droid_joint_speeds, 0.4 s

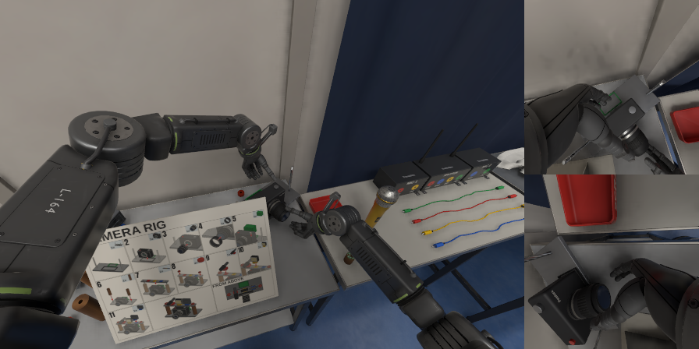R joints 26 24 -40 89 50 -58 145, 554 -42 866, 44 86 -24, -1 -26 -96, 76, tips 13 -5 104, 19 83 105, 5 84 106, -8 34 56, -18 33 50. L joints 94 17 -116 64 101 -55 94, 631 50 979, -21 -56 -80, -67 -52 54, 81, tips 13 10 103, 18 -89 104, 3 -90 105, -11 -90 102, -24 -88 86. Torso joints 793. Base. Camera 136 9 1467, 71 8 -70, 11 -99 0

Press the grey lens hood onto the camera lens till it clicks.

[0.23, 0.09, -0.17, 0.04, -0.15, -0.14, -0.38, 0.05, 0.000, 0.000, 0.000, 0.000, 0.000, 0.000, 0.000, 0.000, 0.000, 0.000, 0.000, 0.000, 0.000, 0.000, 0.000, 0.00, 0.00, 0.00, 0.00, 0.00, 0.00, 0.00, 0.00, 0.000, 0.000, 0.000, 0.000, 0.000, 0.000, 0.000, 0.000, 0.000, 0.000, 0.000, 0.000, 0.000, 0.000, 0.000, 0.000, 0.000, 0.000, 0.000]
